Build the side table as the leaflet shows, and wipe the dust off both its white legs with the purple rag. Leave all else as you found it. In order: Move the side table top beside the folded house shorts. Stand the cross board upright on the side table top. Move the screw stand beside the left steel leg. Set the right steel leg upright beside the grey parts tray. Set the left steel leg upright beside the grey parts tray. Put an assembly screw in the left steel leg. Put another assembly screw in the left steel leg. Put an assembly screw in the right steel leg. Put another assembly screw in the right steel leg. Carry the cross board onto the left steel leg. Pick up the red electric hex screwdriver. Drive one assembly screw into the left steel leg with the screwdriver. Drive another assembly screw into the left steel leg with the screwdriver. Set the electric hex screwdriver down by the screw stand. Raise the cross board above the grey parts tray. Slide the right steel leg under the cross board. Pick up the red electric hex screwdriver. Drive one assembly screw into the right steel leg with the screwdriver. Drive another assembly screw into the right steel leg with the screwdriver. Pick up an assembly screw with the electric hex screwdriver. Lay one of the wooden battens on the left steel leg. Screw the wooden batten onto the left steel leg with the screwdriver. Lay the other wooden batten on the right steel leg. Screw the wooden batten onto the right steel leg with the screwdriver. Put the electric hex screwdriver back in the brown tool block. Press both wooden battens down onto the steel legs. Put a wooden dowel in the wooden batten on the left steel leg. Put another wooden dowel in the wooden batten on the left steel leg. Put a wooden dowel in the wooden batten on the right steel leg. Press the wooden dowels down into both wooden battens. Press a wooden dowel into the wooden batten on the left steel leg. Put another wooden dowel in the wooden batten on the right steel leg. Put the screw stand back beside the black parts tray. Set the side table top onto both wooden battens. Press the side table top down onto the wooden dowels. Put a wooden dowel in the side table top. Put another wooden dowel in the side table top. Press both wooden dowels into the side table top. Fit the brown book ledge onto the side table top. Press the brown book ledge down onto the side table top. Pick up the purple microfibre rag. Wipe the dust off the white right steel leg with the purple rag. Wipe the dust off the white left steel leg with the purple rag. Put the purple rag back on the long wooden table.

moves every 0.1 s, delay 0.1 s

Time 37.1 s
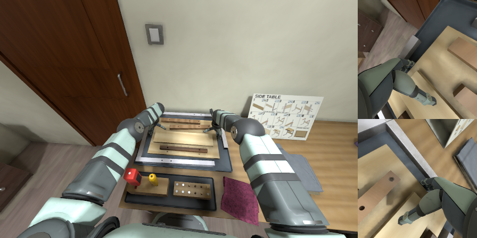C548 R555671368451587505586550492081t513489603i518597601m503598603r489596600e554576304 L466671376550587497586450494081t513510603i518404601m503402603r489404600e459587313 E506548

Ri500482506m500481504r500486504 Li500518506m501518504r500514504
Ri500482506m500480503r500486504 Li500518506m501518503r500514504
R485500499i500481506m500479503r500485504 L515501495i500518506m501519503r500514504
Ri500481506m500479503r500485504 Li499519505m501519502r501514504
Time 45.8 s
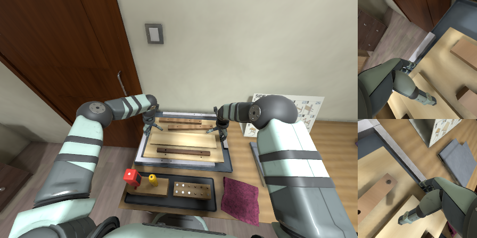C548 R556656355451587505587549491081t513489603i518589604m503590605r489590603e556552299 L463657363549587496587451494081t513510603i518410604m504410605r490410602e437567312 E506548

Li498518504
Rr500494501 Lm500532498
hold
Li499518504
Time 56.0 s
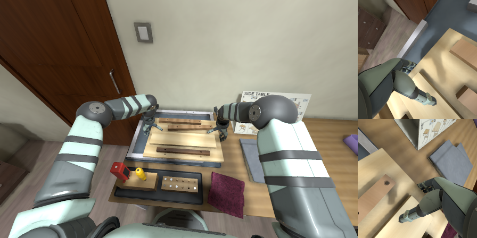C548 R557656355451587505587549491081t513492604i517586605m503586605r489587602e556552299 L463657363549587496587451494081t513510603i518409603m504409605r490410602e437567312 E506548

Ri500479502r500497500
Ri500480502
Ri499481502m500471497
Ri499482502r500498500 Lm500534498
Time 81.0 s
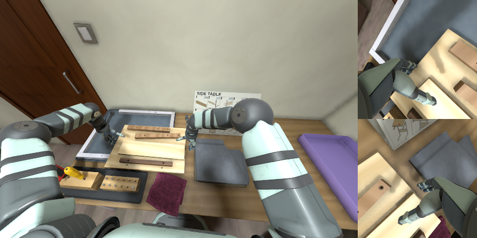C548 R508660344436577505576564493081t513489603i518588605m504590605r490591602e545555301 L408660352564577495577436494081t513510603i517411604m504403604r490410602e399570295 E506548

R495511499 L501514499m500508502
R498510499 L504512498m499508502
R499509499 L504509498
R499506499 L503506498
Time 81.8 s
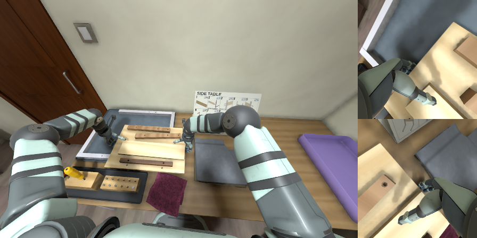C548 R505667344436577505576564493081t513489603i518588605m504590605r490591602e542561302 L408668351565576495576435494081t513510603i517411604m503410605r490410602e401574296 E506548

hold
hold
L501499499
L502499500
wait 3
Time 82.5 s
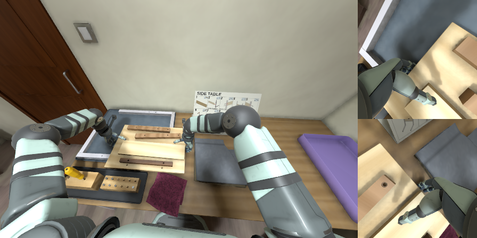C548 R505667344436577505576564493081t513489603i518588605m504590605r490591602e542561302 L408668352565576495576435494081t513510603i517411604m503410605r490410602e401574297 E506548

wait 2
R498499499 L504499498
R495499499 L507499498
R493500499 L508498498
R493500499 L509498498
R492499499 L511499499i500503501
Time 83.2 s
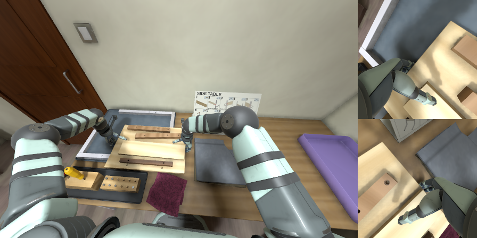C548 R504667344436577505577564493081t513489603i518590604m504590605r490591602e541562302 L410668352564576495576436494081t513510603i517408603m503410605r490410602e401574296 E506548

R491499499 L512499499i500505502
Ri500495502r500499500 Li500508503
Ri500493503 L508499499i500511505
Ri500491503r500497501 Li500513505
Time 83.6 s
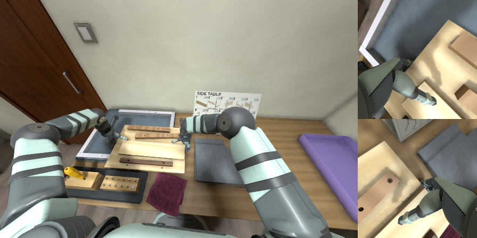C548 R502667345437578505577563493081t513489603i518595602m504591605r490593601e539562301 L411668352563577495577436495081t513510603i518403601m503410605r490408602e401574297 E506548

Ri500490504r500496501 L508499499i500515506r500503501
Ri500489504m500498501r500496502 Li500516506
Ri500488504r500495502 Li500517506r500501500
Ri500487505 Li500517506
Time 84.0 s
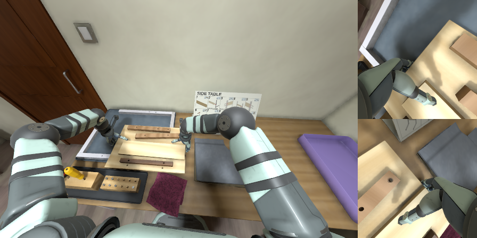C548 R503667345437578505578563493081t513489603i518595602m504591605r490593601e540562301 L411668351563577495577437495081t513510603i518405602m503410605r490410602e401574296 E506548

R494498498i500486505r499494502 L509496499i500518506
R494497498i500485505m499498500 L509493499i500519506
R493494498i500484505r500494502 L510491500i499520506
R493490498i500484505 L510489500i499521506
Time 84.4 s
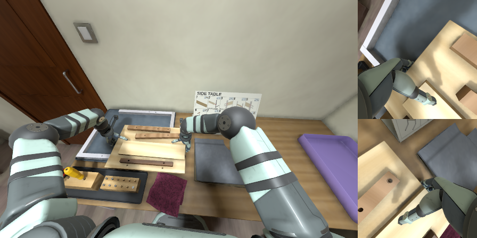C548 R503667344438578505578563493081t513489603i518594602m503590605r489591602e540562301 L411668351563577495577437495081t513510603i519406602m503410605r490410602e401573296 E506548

R493486498i500483505r500494501 L510488500i499522506
R492483498i500482505r500493502 L510487499i499523506
R492484497501498502500i500481505r500492502 L510487499i499524506r499502501
R492485498i500480506m500497501 L509487499i499524506
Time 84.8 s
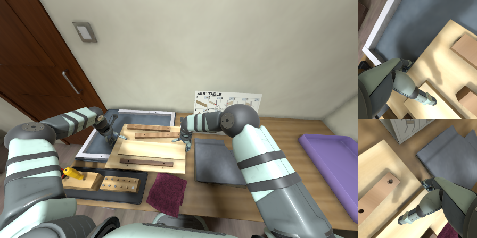C548 R503663344437578505577563492081t513489603i518593602m503591605r489593601e541559300 L411665350564577495577436495081t513510603i518407603m503410605r490408602e400571294 E506548

R492487499i500480506r500491502 L510487500i499525506r500503501
R492491499i499479506r500490502 L510488501i499525506r500503501
R491493499i499478506 L511490500i499525506r500503501
Ri500478505m501497500 Li499526506r500504501
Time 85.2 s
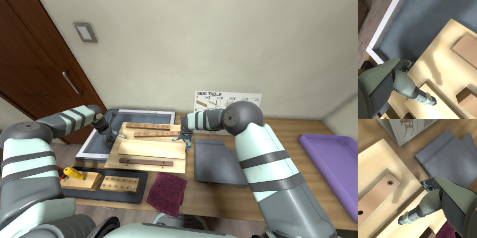C548 R503660344438578505578563493081t513489603i518592603m503590606r489591602e541556299 L410662350564577495577436496081t513510603i518408603m503410605r489409602e400570294 E506548

Ri500478505r500491502
Ri500477505r500491502 Li499526505
Rm500499500 Li499526505
hold
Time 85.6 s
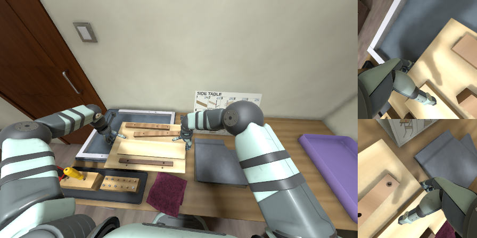C548 R504660344438578505578562493081t513489603i518590604m504588606r489590602e541556299 L410662350563577495577437496081t513510603i518409604m503410605r489409602e400570294 E506548

Ri500479505
Li499525505
Rm499500499 Lr500504501
hold
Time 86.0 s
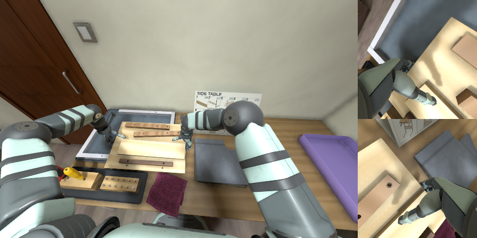C548 R504660344438578505578562493081t513489603i518589604m504588605r489590602e541556299 L410662350563577495577437496081t513510603i518409604m503410605r489409602e399570294 E506548

Rm499500500 Lr501505501
hold
hold
Rm500500501
hold
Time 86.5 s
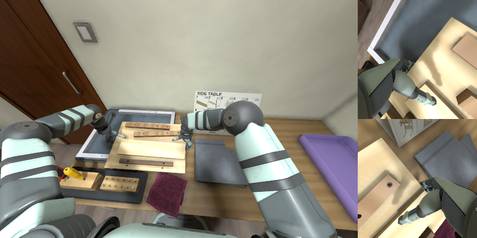C548 R504660344438578505578562493081t513489603i518589604m503590605r489590602e541556299 L410662350563577495577437496081t513510603i518409604m503410605r490409602e399570294 E506548

Lr500505501
Ri499478504r500492502
Rm500500499
hold
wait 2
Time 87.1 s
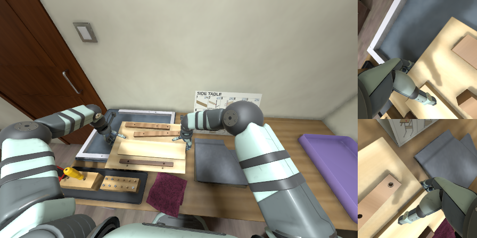C548 R504660344438578505578562493081t513489603i517590604m503590605r489591602e541556299 L410662350563577495577437496081t513510603i517410604m503410605r490410602e399570294 E506548

Ri500477505m501499500
Rr501490503
Rm501499501 Li500525505
Rr500489503 Lr500505502
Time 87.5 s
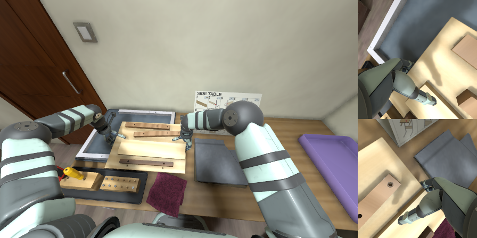C548 R504660344438578505578562493081t513489603i518590604m504590605r490591602e541556299 L410662350563577495577437496081t513510603i518410604m503410605r490410602e399570294 E506548

Ri499476505
hold
Ri499476505m499499500
hold
